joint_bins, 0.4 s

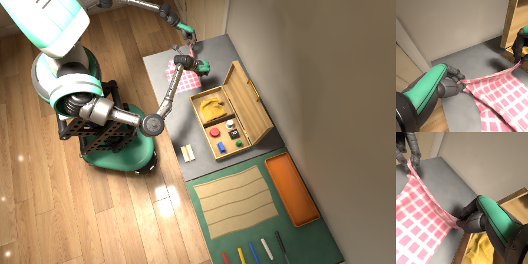R joints 68 33 -63 94 40 -72 43, 600 -87 97, 0 -1 -100, 98 19 0, 0, tips 16 40 124, 24 47 125, 6 45 124, -10 43 56, -22 42 51. L joints 71 48 -72 86 81 -39 32, 610 119 81, -8 -50 -86, -98 17 0, 0, tips 18 -54 122, 25 -63 125, 7 -56 123, -10 -43 56, -22 -42 51. Torso joints 231. Base. Camera 311 -826 1230, 13 35 -93, 94 -34 0

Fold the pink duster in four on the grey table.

139 96 128 59 132 152 99 0 128 128 128 128 128 128 128 128 128 128 128 128 128 128 128 130 94 136 68 150 124 84 0 128 128 128 128 128 128 128 128 128 128 128 128 128 128 128 128 128 128 128
